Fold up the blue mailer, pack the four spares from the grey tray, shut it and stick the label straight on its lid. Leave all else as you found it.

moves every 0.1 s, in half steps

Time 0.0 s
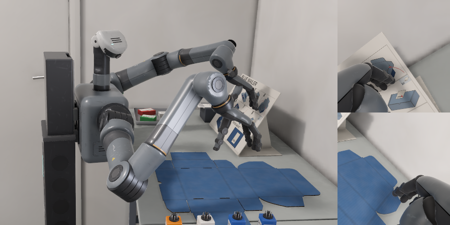C516 R556602543500600500595500531096t517487622i529606624m506607625r482607621e478621510 L579600648499600500405500469096t517513622i529394623m506393625r482393621e497569706

hold
R500496500 L500498500
R500490500e500490500 L500490500e500490500
R500482500e500482500 L500480500e500480500
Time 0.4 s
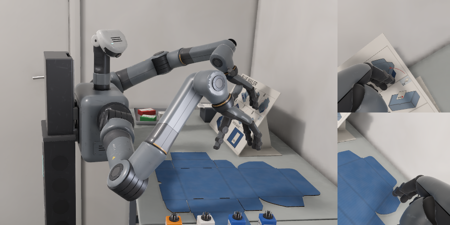C516 R556600543500600500595500531096t517487622i529606624m506607625r482607621e478620510 L579599648499600500405499469096t517513622i529394623m506393625r482393621e497568706

R498472501e498474501 L498472501e500472500
R498464501e500466500 L498466501e500466500
R500456500e502458499 L500456500e500460500
R500450500e503452500 L500450500e499456498
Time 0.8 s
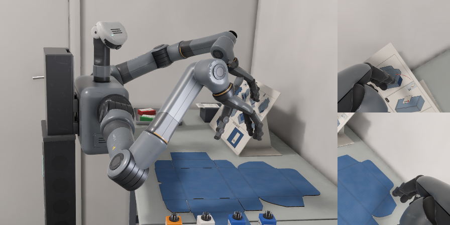C516 R556592543500600500595500531096t517487622i529606624m506607625r482607621e479613510 L579590648499600500405500469096t517513622i529394623m506393625r482393621e497560706

R500450500e503452500 L500450500e499454498
R500454500e502456499 L498452501e499456498
R500460500e500462500 L500460500e500460500
R498462501e498462501 L500462500e501460502
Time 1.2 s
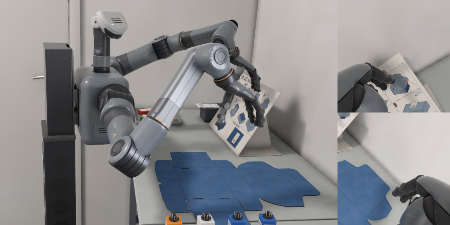C516 R556582543500600500595500531096t517487622i529606624m506607625r482607621e479603510 L579580648499600500405499469096t517513622i529394623m506393625r482393621e497551706

R498456501e500456500 L500456500e500456500
R500458500e500458500 L498458501e500458500
R500458500e500460500 L498458501e500460500
R500460500e500460500 L500460500e500460500
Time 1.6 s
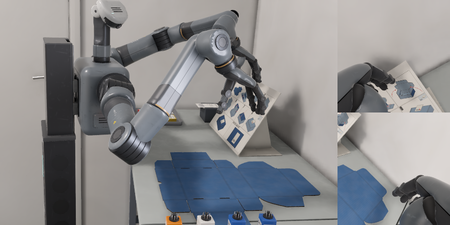C516 R556572543500600500595500531096t517487622i529606624m506607625r482607621e479593510 L579571648499600500405500469096t517513622i529394623m506393625r482393621e497542706

R500462500e497462500 L500462500e500460500
R500460500e500460500 L500460500e500460500
R500460500e500460500 L500460500e500460500
R498458501e500460500 L500458500e500460500
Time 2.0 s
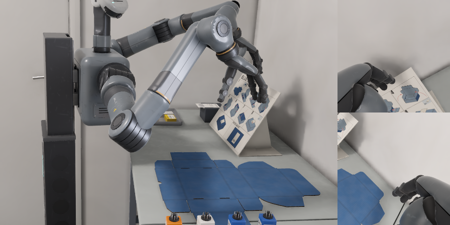C516 R556565543500600500595500531096t517487622i529606624m506607625r482607621e479584510 L579563648499600500405500469096t517513622i529394623m506393625r482393621e497533706

R498460501e498462501 L500462500e500460500
R500460500e500460500 L500460500e500460500
R500460500e500460500 L498460501e500460500
R500462500e498462501 L500462500e500462500
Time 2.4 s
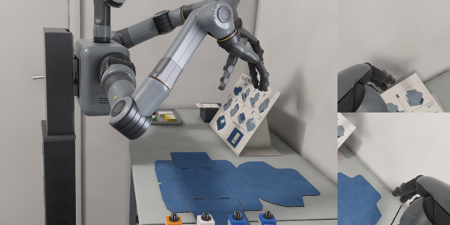C516 R556555543500600500595500531096t517487622i529606624m506607625r482607621e479575510 L579553648499600500405499469096t517513622i529394623m506393625r482393621e497524706

R500460500e500460500 L500460500e500460500
R500460500e498460501 L500460500e500460500
R500458500e500458500 L498458501e500458500
R498458501e500460500 L498458501e500458500
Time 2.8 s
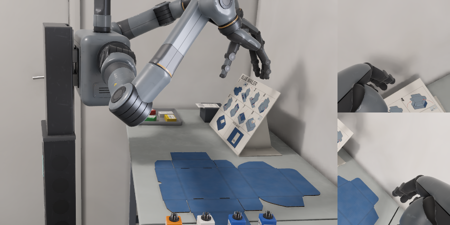C516 R556546543500600500595500531096t517487622i529606624m506607625r482607621e479566510 L579544648499600500405499469096t517513622i529394623m506393625r482393621e497515706

R498458501e500460500 L500458500e500458500
R500460500e497460500 L500460500e500460500
R500466500e497464500 L500466500e501462502
R500474500e496470501 L500474500e501466504
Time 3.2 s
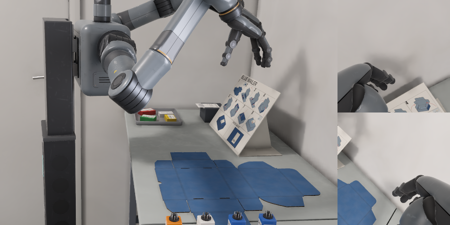C516 R556537543500600500595500531096t517487622i529606624m506607625r482607621e479558510 L579536648500600500405500469096t517513622i529394623m506393625r482393621e497506706

R500484500e496480501 L500484500e500478503
R500492500 L500492503
hold
L500498500
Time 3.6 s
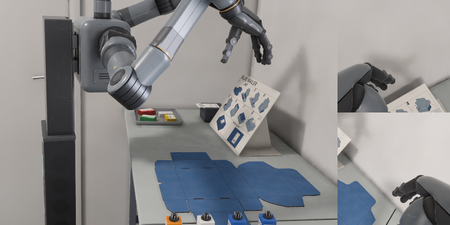C516 R556536543500600500595500531096t517487622i529606624m506607625r482607621e478555510 L579535648499600500405500469096t517513622i529394623m506393625r482393621e497503706

hold
R498498501
hold
B495500494
B486500482
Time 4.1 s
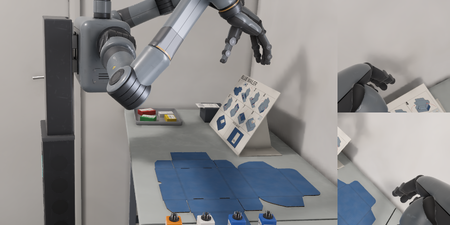C516 R554536542499600500595501530096t517487622i529606623m506607625r482607621e477555510 L579535647499600500405499470096t517513622i529394623m506393625r482393621e496503706

R495498496 B475501465
L488492491 B464502451
R483496487 L485490486 B455503440
B449503435
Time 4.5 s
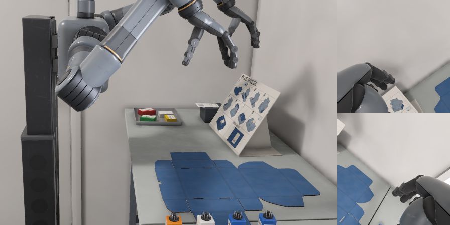C516 R522536518499600500599501515096t517487622i529606623m506607625r482607621e446555501 L563535617499600500401499486096t517513622i529394623m506393625r482393621e492503692

B446503431
B445504430
B447504431
B451503438
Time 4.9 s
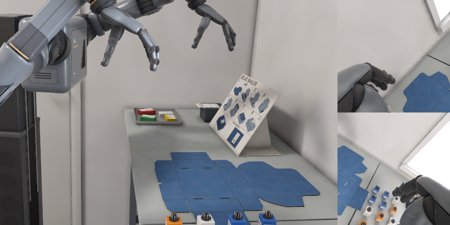C516 R473536496500600500600500493096t517487622i529606623m506607625r482607621e395556495 L534534584500600500400500507096t517513622i529394623m506393625r482393621e482503671

B458502449
B466502458
R509500506 B477501470
L512504506 B488501486
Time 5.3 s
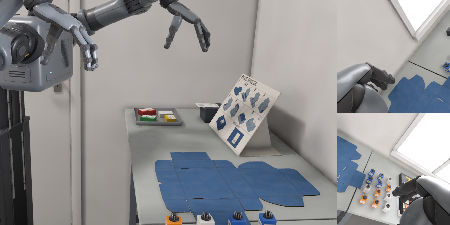C516 R443536488501600500598499481096t517487622i529606623m506607625r482607621e362556497 L514534569500600501402500519096t517513622i529394623m506393625r482393621e472503660

R515502504
hold
R508500501 L508504501
hold
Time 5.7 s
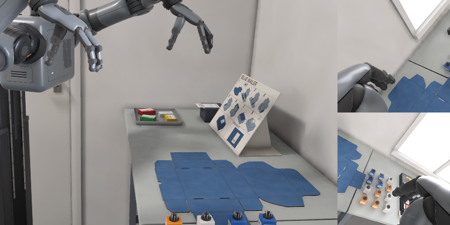C516 R446536489499600500598501482096t517487622i529606623m506607625r482607621e362555497 L517535570499600500402499518096t517513622i529394623m506393625r482393621e471503661

hold
L493496500
hold
hold
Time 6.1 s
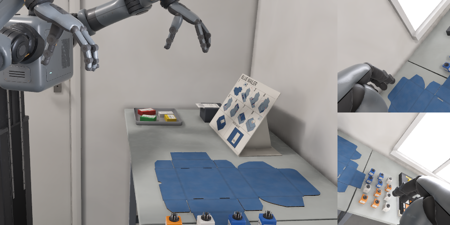C516 R445536489500600500598500482096t517487622i529606623m506607625r482607621e361555497 L516534569500600500402500519096t517513622i529394623m506393625r482393621e472503660

hold
B500500500
L496500498
L492502496497500502500
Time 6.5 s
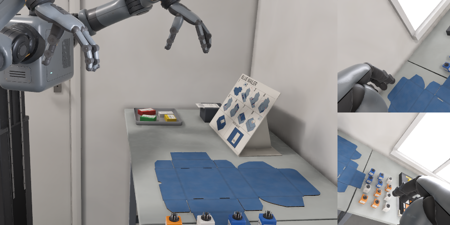C516 R445536489500600500598500482096t517487622i529606623m506607625r482607621e361555497 L515535569499600500402499519096t517513622i529394623m506393625r482393621e472503660

L488510491494502509500
L482516486489504516500
L473522477485504521500
L464524472480504527500e508520504
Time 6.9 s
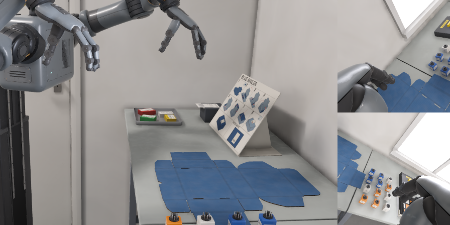C516 R445536489500600500598500482096t517487622i529606623m506607625r482607621e361555497 L510538565486599491403488522096t517513622i529394623m506393625r482393621e473506660

L453524467477504532500e509522506
L447520465471502539500e513534508
L441514461469502545500e513540510
L439506461464500552500e514546509
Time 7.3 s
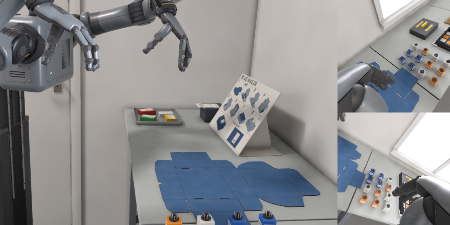C516 R445536489500600500598500482096t517487622i529606623m506607625r482607621e361555497 L497542556457585471411464529096t517513622i529394623m506393625r482393621e475513662

L437494462461498559500e514552512
L439480465459494565500e514560512
L447462469458492571500e511564512
L461446477455490578500e509566516
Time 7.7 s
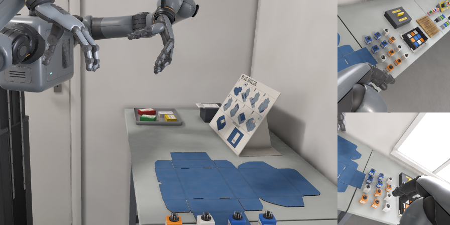C516 R445536489500600500598500482096t517487622i529606623m506607625r482607621e361555497 L484536548428549451431438538096t517513622i529394623m506393625r482393621e478525664

L480432487456486585500e506570518
L504424502456484592500e503578518
L532420516457484596500e497582520
L563420531457482604500e494580519
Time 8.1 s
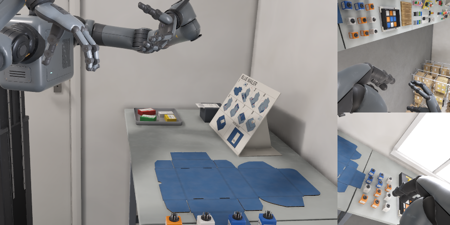C516 R445536489500600500598500482096t517487622i529606623m506607625r482607621e361555497 L487514548429469437482421559096t517513622i529394623m506393625r482393621e479541668

L593432548458482608500e488584524
L622452564460482611500e482586523
L646474576462482617500e477584522
L654494578464482623500e473578520
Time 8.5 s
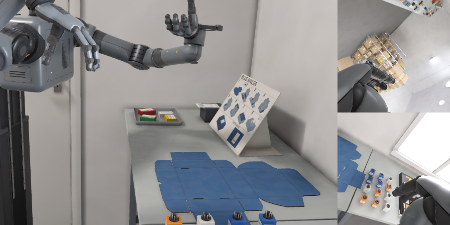C516 R445536489500600500598500482096t517487622i529606623m506607625r482607621e361555497 L512503561482418445527443577096t517513622i529394623m506393625r482393621e475558673

L630500551473484619500e476560511
L579494509485490601500e486534498
L535482479493494582500
L516482471497496577500
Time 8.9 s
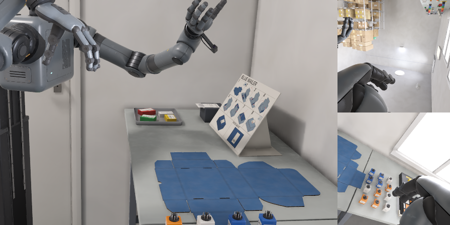C516 R445536489500600500598500482096t517487622i529606623m506607625r482607621e361555497 L535502565555429457550488586096t517513622i529394623m506393625r482393621e472566674

L511494474497498580500
L511510482496500582500
L507526482496504585500
L498540484499506586500e494508475
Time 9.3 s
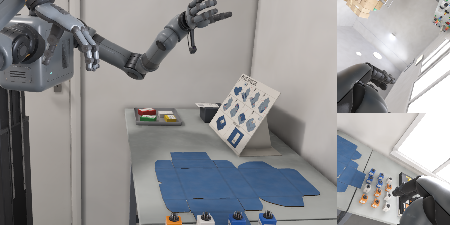C516 R445536489500600500598500482096t517487622i529606623m506607625r482607621e361555497 L539507560587475457549522585096t517513622i529394623m506393625r482393621e472567669

L489556486500506584500e491514477
L491574494503504582500e490516483
L504596512507498580500e489520488
L517622533512492580500e484528499
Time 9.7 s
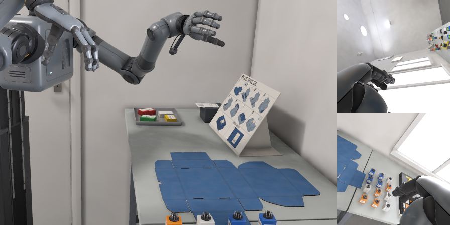C516 R445536489500600500598500482096t517487622i529606623m506607625r482607621e361555497 L538528560584532456528543586096t517513622i529394623m506393625r482393621e469571665

L525644551514486579500e481532504
L526658565515482578500e477536509
L519662573516480575500e475538513
L506656575517480570500e475536513
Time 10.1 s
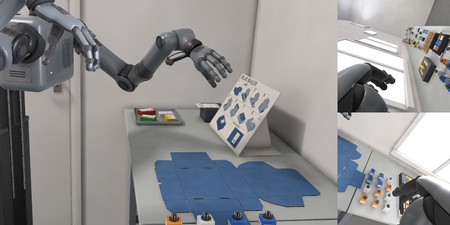C516 R445536489500600500598500482096t517487622i529606623m506607625r482607621e361555497 L541564575556578472491539592096t517513622i529394623m506393625r482393621e464580667

L495642574516482563500e475534513
L485624568514484557500e478528514
L480604560512484550500e481524511
L476586552511486542500e482520509
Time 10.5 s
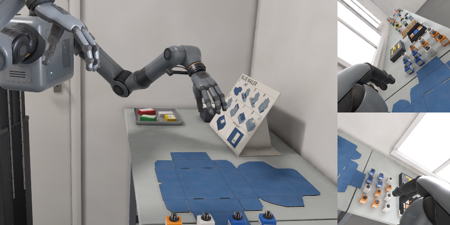C516 R445536489500600500598500482096t517487622i529606623m506607625r482607621e361555497 L538589589526596485469523592096t517513622i529394623m506393625r482393621e459586670

L478568544508490534500e485516506
L479552533507494527500e489512506
L485536523506496518500e492508503
L492520513504496512500
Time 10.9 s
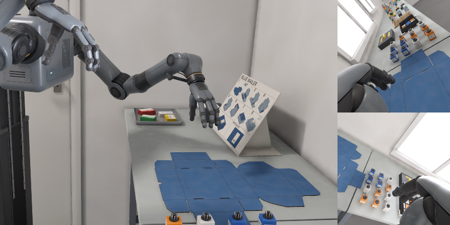C516 R445536489500600500598500482096t517487622i529606623m506607625r482607621e361555497 L532601597505600491460510591096t517513622i529394623m506393625r482393621e456589672

L496508505
hold
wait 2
Rm500496500
Rm500476498r501485501
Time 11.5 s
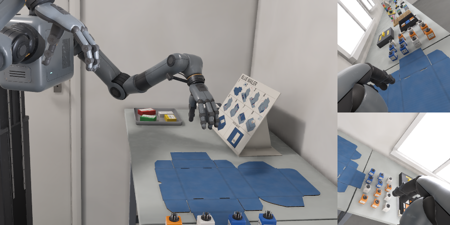C516 R445536489500600500598500482096t517487622i529606623m506606625r482607621e361555497 L532602597503600492460509591096t517513622i529394623m506393625r482393621e456589671

Rm500450481r504457493
Ri500499500m500446457r505439466
Rm500467458r503453449
Rm500488475
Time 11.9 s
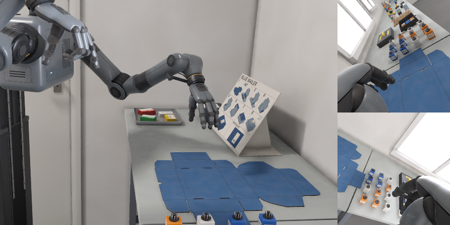C516 R445536489500600500598500482072t517487622i529605624m506546586r487543589e361555497 L532602597503600492460509591096t517513622i529394623m506393625r482393621e456589671

hold
Rm500499495r500499494
Rr500501495
Lt500502499i500497498m500499499
